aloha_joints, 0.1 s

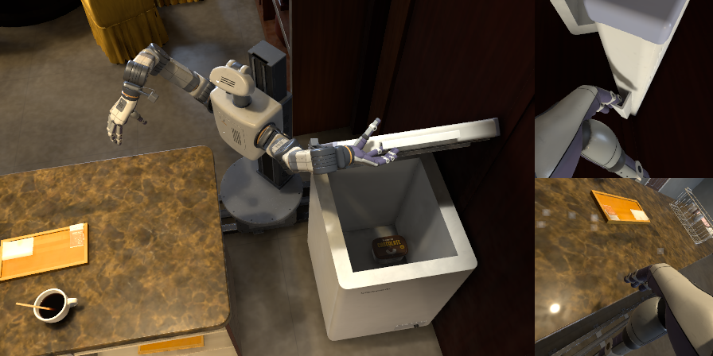R joints 150 10 -103 53 -66 97 -139, 520 -56 1030, 0 0 -100, 100 0 0, 96, tips 15 -12 123, 21 106 124, 4 106 125, -13 107 122, -28 104 102. L joints 148 34 18 16 30 101 62, 72 665 1197, -95 13 29, 21 -41 89, 96, tips 15 12 123, 22 -106 124, 2 -111 124, -13 -107 122, -28 -104 102. Torso joints 417. Base. Camera 904 1062 2352, -36 -40 -84, -69 72 -5
[2.579, 0.587, 0.306, 0.282, 0.522, 1.757, 1.077, 1.00, 0.015, 0.012, 0.123, 0.022, -0.106, 0.124, 0.002, -0.111, 0.124, -0.013, -0.107, 0.122, -0.028, -0.104, 0.102, 2.623, 0.182, -1.805, 0.925, -1.159, 1.690, -2.421, 1.00, 0.015, -0.012, 0.123, 0.021, 0.106, 0.124, 0.004, 0.106, 0.125, -0.013, 0.107, 0.122, -0.028, 0.104, 0.102, 0.417, 0.000, 0.000, 0.000]

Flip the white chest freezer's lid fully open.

[2.617, 0.557, 0.229, 0.326, 0.434, 1.752, 0.976, 0.90, 0.015, 0.012, 0.123, 0.016, -0.105, 0.124, 0.006, -0.091, 0.127, -0.013, -0.107, 0.122, -0.028, -0.104, 0.102, 2.627, 0.190, -1.804, 0.937, -1.158, 1.689, -2.417, 1.00, 0.015, -0.012, 0.123, 0.021, 0.106, 0.124, 0.004, 0.106, 0.125, -0.013, 0.107, 0.122, -0.028, 0.104, 0.102, 0.418, 0.000, 0.000, 0.000]
